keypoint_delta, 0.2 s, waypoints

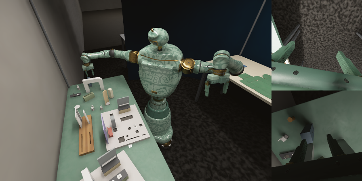R -545 756 1280, 0 100 0, 96 0 28, 52. L 472 541 639, 5 97 -25, 99 0 17, 110. Base. Camera 908, -3 62 79, 100 5 0

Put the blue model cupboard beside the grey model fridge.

R477508492500500499499500501 L500500500 B500500500
